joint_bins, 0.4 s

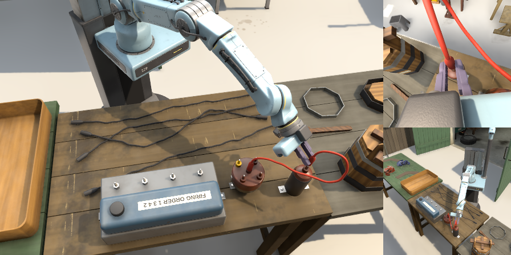R joints 0 65 2 48 -7 12 1, 918 18 183, 84 2 -55, 1 -100 -2, 14. Torso joints 529. Base. Camera 1018 -512 923, -44 38 -82, 66 76 0

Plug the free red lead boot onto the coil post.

127 132 125 135 132 108 135 0 128 128 128 128
